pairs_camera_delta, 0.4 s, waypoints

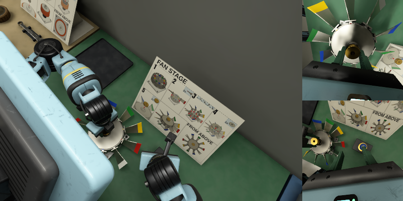R 21 182 737, -3 0 100, 99 13 3, 56. L -185 119 881, -8 45 89, 65 -66 39, 40. Base. Camera 1828, 9 -45 -89

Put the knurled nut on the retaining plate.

R: position x=+0 y=+0 z=+0 | L: position x=-1 y=+1 z=+0 rotation rx=+0.0 ry=+0.1 rz=+0.3 grip=+15 | base forward=+0 left=+0 turn_left=+0.0
